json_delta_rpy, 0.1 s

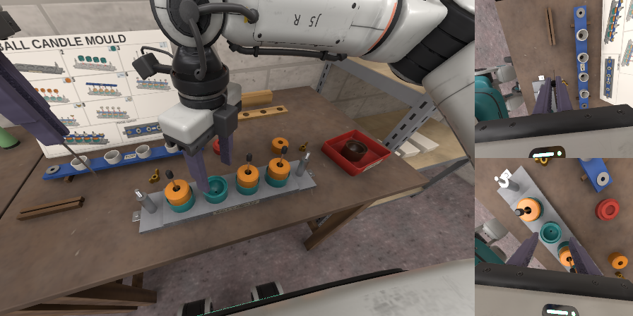R 365 -11 893, 0 0 -100, 75 -67 0, 70. L 405 231 1002, -1 0 -100, 100 8 -1, 10. Base. Camera 148 -15 1171, 66 -13 -74, -19 -98 0

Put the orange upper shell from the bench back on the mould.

{"right": {"position": {"x": 9.5, "y": -14.6, "z": 7.6}, "rotation": {"roll": 0.1, "pitch": 0.0, "yaw": -0.9}}, "left": {"position": {"x": -4.1, "y": -22.5, "z": 2.1}, "grip": 0.00}}
